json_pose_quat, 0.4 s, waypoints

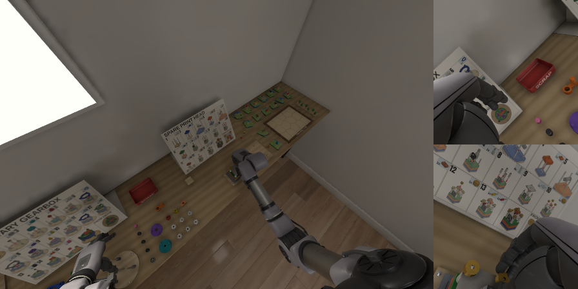R 501 -309 105, 0 1 -100, 100 -3 -1, 9, tips 14 36 124, 22 60 125, 5 60 125, -12 42 56, -27 39 52. L 369 320 220, 0 0 -100, -100 0 0, 96, tips 15 12 123, 26 -105 124, 5 -106 125, -16 -106 122, -40 -102 103. Base. Head -28 58. Camera 221 -32 910, 47 -25 -85, -47 -88 0
{"right": {"position": [0.501, -0.309, 0.105], "rotation": [0.005, -0.718, -0.696, -0.002], "gripper": 0.009, "thumb": [0.014, 0.036, 0.124], "index": [0.022, 0.060, 0.125], "middle": [0.005, 0.060, 0.125], "ring": [-0.012, 0.042, 0.056], "little": [-0.027, 0.039, 0.052]}, "left": {"position": [0.369, 0.320, 0.220], "rotation": [0.000, -0.707, 0.707, 0.000], "gripper": 0.096, "thumb": [0.015, 0.012, 0.123], "index": [0.026, -0.105, 0.124], "middle": [0.005, -0.106, 0.125], "ring": [-0.016, -0.106, 0.122], "little": [-0.040, -0.102, 0.103]}, "base": [0.000, 0.000, 0.000], "head": [-0.488, 1.013]}

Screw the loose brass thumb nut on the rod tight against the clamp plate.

{"right": {"rotation": [0.000, -0.759, -0.651, 0.001], "gripper": 0.000, "thumb": [0.016, 0.048, 0.120], "index": [0.022, 0.054, 0.123], "middle": [0.005, 0.053, 0.122]}}
